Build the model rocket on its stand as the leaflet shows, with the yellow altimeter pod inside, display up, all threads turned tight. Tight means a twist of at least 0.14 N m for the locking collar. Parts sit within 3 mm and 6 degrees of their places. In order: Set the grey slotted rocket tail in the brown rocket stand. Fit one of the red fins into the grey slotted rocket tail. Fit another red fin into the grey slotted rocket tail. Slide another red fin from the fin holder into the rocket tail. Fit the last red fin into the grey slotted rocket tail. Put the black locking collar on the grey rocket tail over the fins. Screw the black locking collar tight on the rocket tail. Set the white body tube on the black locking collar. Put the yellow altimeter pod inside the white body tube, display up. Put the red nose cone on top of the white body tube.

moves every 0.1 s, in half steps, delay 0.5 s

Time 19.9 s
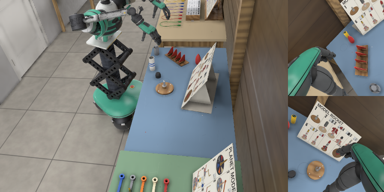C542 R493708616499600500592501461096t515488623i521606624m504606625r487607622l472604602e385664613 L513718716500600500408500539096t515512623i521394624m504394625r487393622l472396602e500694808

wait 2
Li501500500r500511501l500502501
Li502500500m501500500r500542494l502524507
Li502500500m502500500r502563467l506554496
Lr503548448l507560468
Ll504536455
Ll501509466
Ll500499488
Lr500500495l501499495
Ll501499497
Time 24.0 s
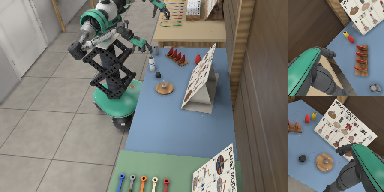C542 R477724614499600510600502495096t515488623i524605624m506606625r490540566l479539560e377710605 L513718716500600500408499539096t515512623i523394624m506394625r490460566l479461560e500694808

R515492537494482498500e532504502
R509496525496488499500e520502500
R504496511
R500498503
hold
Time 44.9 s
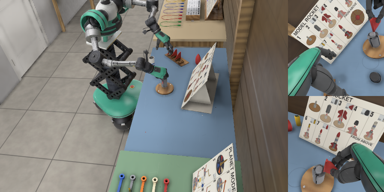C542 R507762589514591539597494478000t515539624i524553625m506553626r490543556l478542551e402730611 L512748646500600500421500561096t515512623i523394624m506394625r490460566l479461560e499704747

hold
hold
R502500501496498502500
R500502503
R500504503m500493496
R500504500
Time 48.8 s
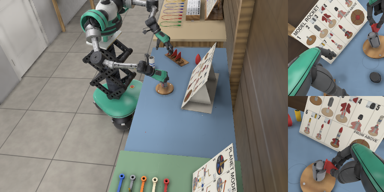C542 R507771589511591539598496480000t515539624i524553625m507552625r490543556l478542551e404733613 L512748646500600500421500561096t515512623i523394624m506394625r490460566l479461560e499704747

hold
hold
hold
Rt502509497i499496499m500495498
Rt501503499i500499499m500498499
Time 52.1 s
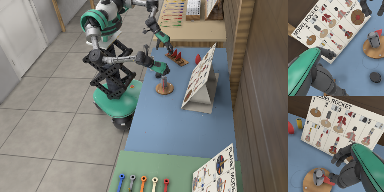C542 R507750589512592539598496480023t515528624i524566626m506566626r490540566l478539559e404726609 L512748646500600500421500561096t515512623i523394624m506394625r490460566l479461560e499704747

B501496499
B502489498
B503482498
B505474496
B506467495
B507461494
B509455493
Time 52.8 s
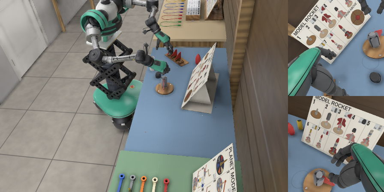C542 R506749589511592539598496480023t515528624i524566626m506566626r490540566l478539559e403726607 L512747645500600500421500561096t515512623i523394624m506394625r490460566l479461560e499704745

B510449492
B510444492
B511440491
B512437490
B512435490
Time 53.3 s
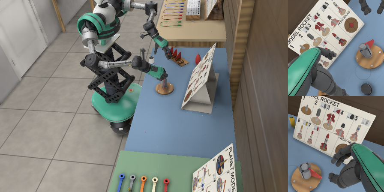C542 R500750569512592538597496478023t515528624i524566626m506566626r490540566l478539559e396726588 L506748626500600500422500563096t515512623i523394624m506394625r490460566l479461560e495704724

B512433490
B512433490
B512434490
B512435490
B512437491
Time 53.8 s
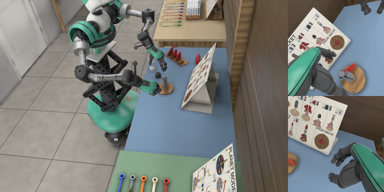C542 R487750534513591538597496475023t515528624i524566626m506566626r490540566l478539559e384726556 L495748591500600500424500565096t515512623i523394624m506394625r490460566l479461560e487704688

B511440491
B510444491
B509449492
B508455494
B507461494
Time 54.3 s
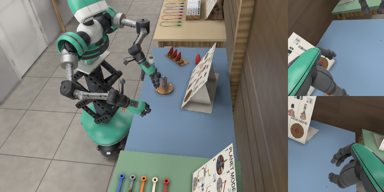C542 R471750495515591538596496471023t515528624i524566626m506566626r490540566l478539559e369726521 L482748551500600500427500568096t515512623i523394624m506394625r490460566l479461560e477704650

B507467495
B505474496
B503482497
B502490498
hold
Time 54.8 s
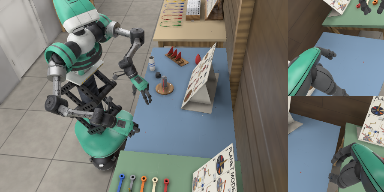C542 R458750465516591537595496468023t515528624i524566626m506566626r490540566l478539559e357726496 L470748521500600501429500570096t515512623i523394624m506394625r490460566l479461560e469704621

hold
hold
hold
hold
L508504529497488500500t500496501i500507501m500504500
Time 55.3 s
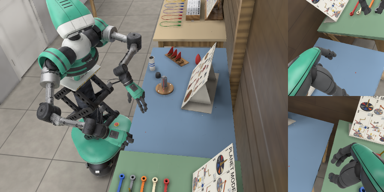C542 R452750454517591537594496467023t515528624i524566626m506566626r490540566l478539559e353726488 L465748510500600501430500571096t515512623i523394624m506394625r490460566l479461560e466704612

L519506563496474499500t500490501i500513501m500510500
L528508582494466501500t500489501i500514500m500512500
L528510588494464501500t500487500i501511500m500512500
L527512589494462501500t500488500i501512500m500512500e525506562
L527512586494462501500t500488500i500513500m500512500e521502562
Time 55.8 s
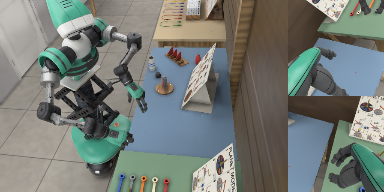C542 R452750454516591537594496467023t515528624i524566626m506566626r490540566l478539559e353726488 L465748511500600500429500570096t515512623i523395624m506394625r490460566l479461560e467705614

L528510588496462499500t500487500i500512500m500512500
L527510589497462500500t500489500i500512500m500512500
L527510589497462500500t500490500i500511500m500512500
L527510589496462499500t500491500i500505500m500511500
L527512589496462499500t500492500i500503500m500505500e506504560
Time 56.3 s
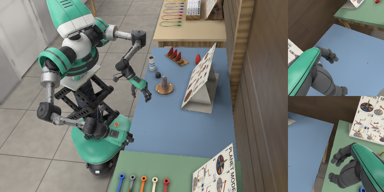C542 R453750455516591537594496467023t515528624i524566626m506566626r490540566l478539559e353726488 L472751533501600494410503544063t515493624i524417625m506413625r490460566l479461560e474707631

L527512589496462499500t500497500m500504500
L528510588496462499500t500501500m500501500
L528510588497462498500t500494499i499504499m500504499r500500499l500500499
L527510589497462498500t500498500i500501500m500501500r500499500l500500499
L527510589497462498500t500495499i500502499m500502499e491500561
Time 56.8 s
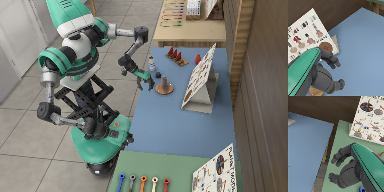C542 R453750455516591537594496467023t515528624i524566626m506566626r490540566l478539559e353726488 L480754556504599490401505510029t515477625i524433625m506432625r490460566l479461560e477710648

L528510588497462498500t500501500i500498500m500499500r500500501l500500501e489498560
L527510586497462498500e486500557
L527512586495462496500e483502558
L527510586495462496500e480498558
L527512586497462498500e479498557
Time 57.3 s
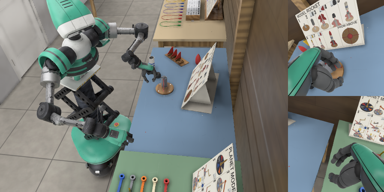C542 R453750455516591537594496467023t515528624i524566626m506566626r490540566l478539559e353726488 L488757580510599487403506475021t515472624i524436625m506435625r490460566l479461559e476712665

L525510585497462498500e478496551
L524512587495462496500e475494552
L527510586496464495500
L527510586496464495500
L527510586496462495500
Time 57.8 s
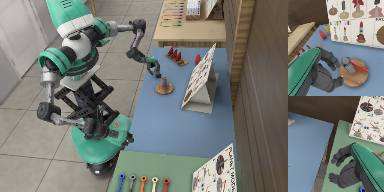C542 R453750455516591537594496467023t515528624i524566626m506566626r490540566l478539559e353726488 L495760604517598488418507443023t515472624i523434625m506434625r490460566l479461560e471712682

L525510585498462496500
L526510584498462496500
L528512585496462495500
L527512586496464495500
L525510585496464495500
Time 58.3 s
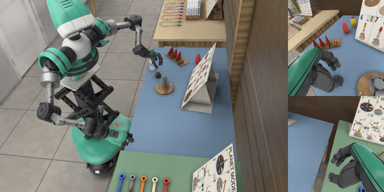C542 R453750455516591537594496467023t515528624i524566626m506566626r490540566l478539559e353726488 L503763627525596491443507418023t515472624i523434625m506434625r490460566l479461560e463710696

L525510585498462493500
L526510584498462493500
L526510584499464494500
L526510584499464494500
L528510585498462493500
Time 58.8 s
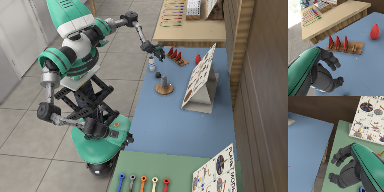C542 R453750455516591537594496467023t515528624i524566626m506566626r490540566l478539559e353726488 L510766651531595498475506403023t515472624i523434625m506434625r490460566l479461560e455707705

L528510585498462493500
L525510585498464493500
L526510584499464494500
L528510582499464494500
L525510572499468494500
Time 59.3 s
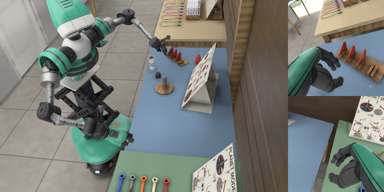C542 R453750455516591537594496467023t515528624i524566626m506566626r490540566l478539559e353726488 L518769674536593508511504401023t515472624i523434625m506434625r490460566l479461560e451705709

L519508560499472494500
L510502536500484497500
L503500512
hold
hold
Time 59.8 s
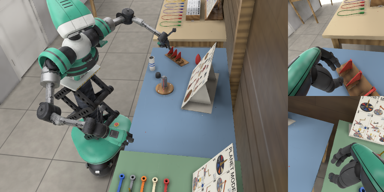C542 R453750455516591537594496467023t515528624i524566626m506566626r490540566l478539559e353726488 L525772698536591519544501410023t515472624i523434625m506434625r490460566l479461560e451705709

L500518500
L502536501500498500500
L500542500
L500540500e510506490
L500538500e510504490
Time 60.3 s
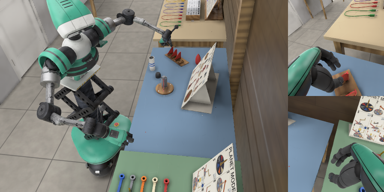C542 R452750455516591537594496467023t515528624i524566626m506566626r490540566l478539559e353726488 L527773704536591522553500415023t515472624i523434625m506434625r490460566l479461560e452706708

L501532498
L498522499
hold
hold
hold
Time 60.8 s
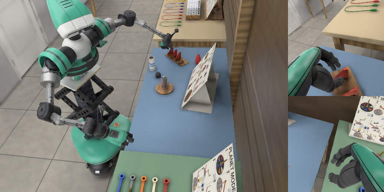C542 R453750455516591537594496467023t515528624i524566626m506566626r490540566l478539559e353726488 L528782704536591523553500415023t515472624i523434625m506434625r490460566l479461560e454708705

hold
Lt500498500i500501500m500502500
Lt500496500i500503500m500504500
hold
Lt500496500i500504500m500504500
Lt500497500i500503500m500504500
Lt500497500i500504500m500504500
Lt500497500i500504500m500504500
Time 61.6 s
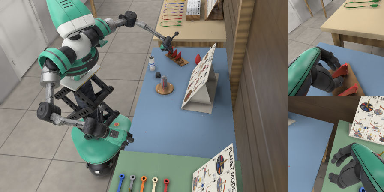C542 R453750455516591537594496467023t515528624i524566626m506566626r490540566l478539559e353726488 L528786704536591522553500415021t515471624i523434625m506435625r490460566l479461560e455709705

Lt500497500i500504500m500504500
Lt499497500i500504500m500504500
Lt499497500i500504500m500504500
Lt500496500i500504500m500504500
Lt500498500i500504500m501500500
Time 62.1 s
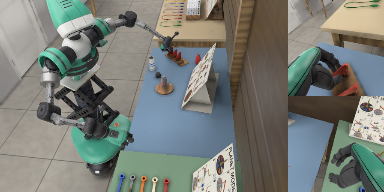C542 R453750455516591537594496467023t515528624i524566626m506566626r490540566l478539559e353726488 L528786704536591522553500415010t516466624i523440625m506442625r490460566l479461560e455709705

Li500499500m500501499
Lt501495498i499501499m500503498r500500498l500500499
Lt501490496i499503498m499506497r500500497l501500497
Lt501490496i499505498
R501500506 L500496500r500500497l501499497
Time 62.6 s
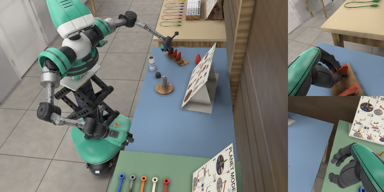C542 R452750455516591537594496467023t515528624i524566626m506566626r490540566l478539559e353726488 L527786704536591522553500415001t515462625i524446625m506447626r490460566l479461560e455709705

R506502532497494500500 L500484500r500500497
R510504559493490502500 L500472500r500500497l500500498
R515506582490486503500 L500466500r500500497l500500498
R518508597490482503500 L498464496500504500500
R519510606492482501500 L495464486501512498500r500499497l500499498
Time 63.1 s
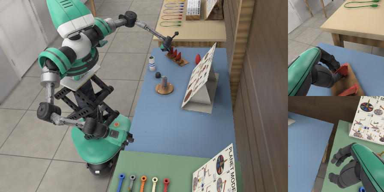C542 R453750455516591537594496467023t515528624i524566626m506566626r490540566l478539559e353726488 L527786704536591522553500415000t515461624i523447625m506447625r490460564l479461557e455709705

R518510605492482501500 L494466472501520498500
R519508603489482501500 L491470463500526500500
R519508603489482501500 L489474456500532500500r499499499l500499498
R520508604492482501500 L491476453500536500500
R519508603492482501500e525510507 L490476451500536500500
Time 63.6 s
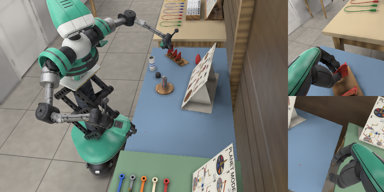C542 R456752474510594532598496479023t515528624i524566626m506566626r490540566l478539559e350729489 L527778703536591522551500414000t515461623i523447625m506447625r491460559l479460554e452706708

R519510603489482501500e531510509 L490476451500536500500t500491497r500499499
R519508603489482501500e537512511 L490476451500536500500
R518508605490482500500 L490476451500536500500
R518508605490482500500 L490476451500536500500
R518508605490482500500 L490476451500536500500
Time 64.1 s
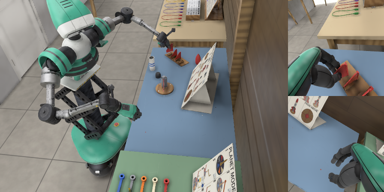C542 R461755503505597524600496496023t515528624i524566626m506566626r490540566l478539559e355732491 L525771692541590511525500403000t515461623i523447625m506447625r490458557l478459551e448703712

R518510605490482500500 L491476450500538500500
R519510603490482500500 L490478451500536500500
R519508603490482500500 L491480453500536500500
R518508605490482497500 L492482451500536500500
R517510602490482497500 L491484453500536500500
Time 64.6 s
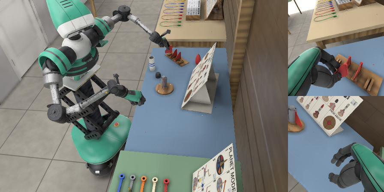C542 R466757530501599514599497513023t515528624i524566626m506566626r490540566l478539559e367736496 L522764678542590497491500400000t515461623i523447625m506447625r490458556l478458551e443700714

R514508587491486498500 L490484451500536500500
R511504567493488499500 L491486450500536500500
R505502536 L492486451500538500500
R501500511 L491488453499538502500
L490488451499536502500
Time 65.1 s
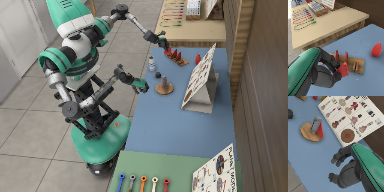C542 R471760558500600504595499530023t515528624i524566626m506566626r490540566l478539559e383739505 L520759664539591483458501409000t515461623i523447625m506447625r490458556l478458551e440698716

L491490450498536499500
L492492451498536499500
L492494451500536500500
L491494450500536500500
L491496450500536500500
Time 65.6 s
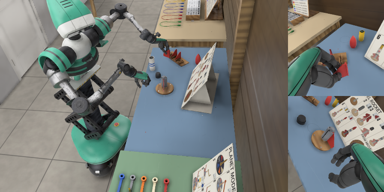C542 R473761570500600500593500537023t515528624i524566626m506566626r490540566l478539559e389740510 L517755650530591471430500429000t515461623i523447625m506447625r490458556l478458551e439697717

L492496451500536500500
L494496449498536499500
L494496449498536499500
L492496451500536500500
L492496451499536502500
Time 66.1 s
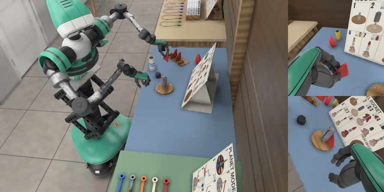C542 R473761570500600500593500537023t515528624i524566626m506566626r490540566l478539559e389740510 L514754636519591463410500457000t515461623i523447625m506447625r490458556l478458551e440697716

L492498448499536502500
L494502449500536500500
L491508453500534500500
L494526468500524500500
L498540483500512500500
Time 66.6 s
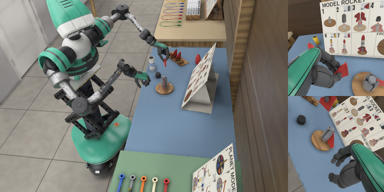C542 R473761570500600500593500537023t515528624i524566626m506566626r490540566l478539559e389740510 L512753622505591459401500489000t515461623i523447625m506447625r490458556l478458551e444699714

L499530494
hold
L499500502498500499500
hold
hold
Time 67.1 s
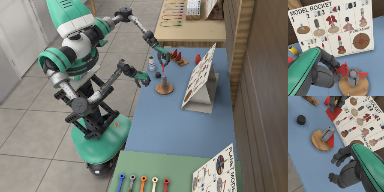C542 R473761570500600500593500537023t515528624i524566626m506566626r490540566l478539559e389740510 L510757611492591459402500518000t515461623i523447625m506447625r490458556l478458551e449703710

L504504498499500494500
L507510498500498490500
L504512498499498492500
L501510498
Lt499492498r500499499
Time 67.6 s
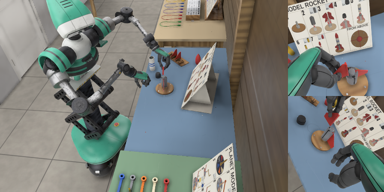C542 R473761570500600500593500537023t515528624i524566626m506566626r490540566l478539559e389740510 L510759610492591458402500519000t515461623i523447625m506447625r490458556l478458551e449703710

hold
L500500500
hold
hold
hold
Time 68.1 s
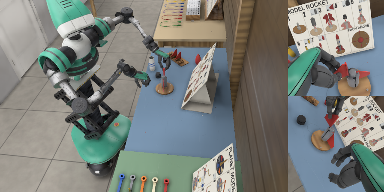C542 R473761570500600500593500537023t515528624i524566626m506566626r490540566l478539559e389740510 L511762610497591458402505518000t515461624i523447625m506447625r490458556l478458551e450704710

L501498498502502501500
L501498498502502504500
hold
hold
L497502500
L498506499
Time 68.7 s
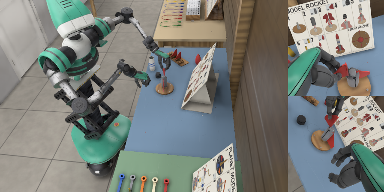C542 R473761570500600500593500537023t515528624i524566626m506566626r490540566l478539559e389740510 L511762610497591458402505518000t514461624i523447625m506447625r490457556l478458551e450704710

L500508500
L500506500
hold
hold
hold
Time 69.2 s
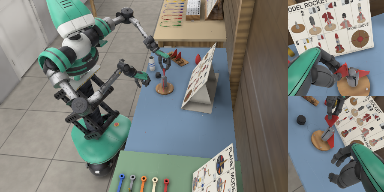C542 R473761570500600500593500537023t515528624i524566626m506566626r490540566l478539559e389740510 L511763610495591459402504519000t514461624i523447625m506447625r490457556l478458551e450704709

hold
L500508500
L499518502500498500500
L499528502t500491497
L500536500
L500542500
L502542501
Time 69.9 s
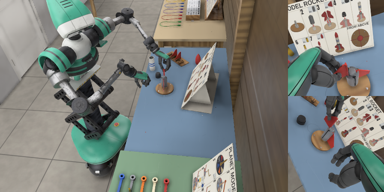C542 R473761570500600500593500537023t515528624i524566626m506566626r490540566l478539559e389740510 L511764610496591459402504519000t514461624i523447625m506447625r490457556l478458551e450704709

L499542502
L500536500
L500522500
hold
hold
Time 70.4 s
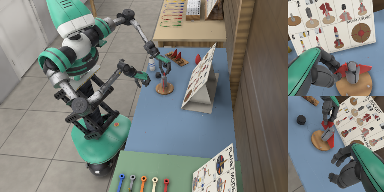C542 R473761570500600500593500537023t515528624i524566626m506566626r490540566l478539559e389740510 L511774610496591459402503518000t514461624i523447625m506447625r490457556l478458551e452707708

Lt500493497i500503499m500504498
Lt500498499i500501499m500501499
Lt500501500i500499500m500499500
Lt500501500m500499500
Lt500502500i500498500m500498500
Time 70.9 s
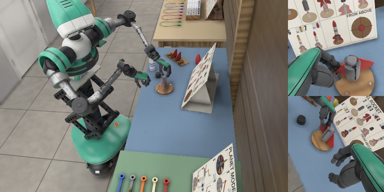C542 R473761570500600500593500537023t515528624i524566626m506566626r490540566l478539559e389740510 L511779610496591459402503518000t515461624i523447625m506447625r490457556l478458551e453709707

Lt500502500i500497500m500498500
Lt500505500i500495500m500494500r500501501l500501501
Lr500501502l501503503
Li500497500m500496500r500502506l500501504
Lr500501504l500501503
Li500498500l500500505
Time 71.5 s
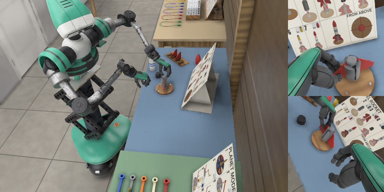C542 R473761570500600500593500537023t515528624i524566626m506566626r490540566l478539559e389740510 L511779610496591459402503518004t515463624i524444625m506444625r490457556l478458551e453709707

Lr500502503
Lr500502503l501500504
Lr500501503
hold
R502500497500498500500 L500496500t500504500i500496500m500496500r500499501
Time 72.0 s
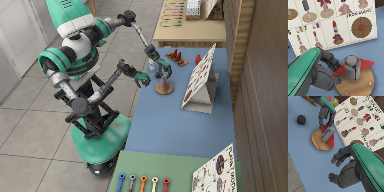C542 R473761570500600500593500537023t515528624i524566626m506566626r490540566l478539559e389740510 L511779610496591459402503518013t515467624i523439625m506439625r490459561l478461556e453709707

R517500485500486500500 L500474500t500505500m500495500r500499501
R532500472500472500500 L499450502r500499501
R540500465500466500500 L499438502
R541500463500464500500 L502438504502502501500
R542500462500464500500 L510454526510510497500
R543500465501464498500 L522474550518518493500
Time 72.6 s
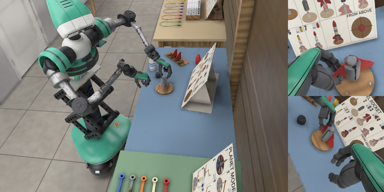C542 R474761569500600500592500539023t515528624i524566626m506566626r490540566l478539559e389739510 L511778610496591459402503518018t515470624i523436625m506437625r490460565l479461560e452708707

R540502465500466497500 L529494568522522492500
R536500470498470499500 L532506573523524493500
R522500482500482500500 L531510574525524491500
L531510574526524490500
L531510574524526488500
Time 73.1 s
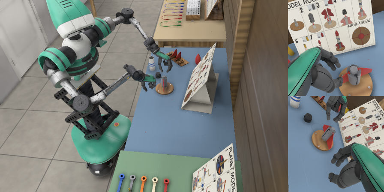C542 R485762560499600500575501566023t515528624i524566626m506566626r490540566l478539559e395734511 L512765614495593463403504523023t515472624i524434625m506434625r490460566l479461560e448703711

R498498499498500499500 L530510576524526488500
L530512576524524486500
L531512577524524486500
L530512576522526484500
L530512576522526484500
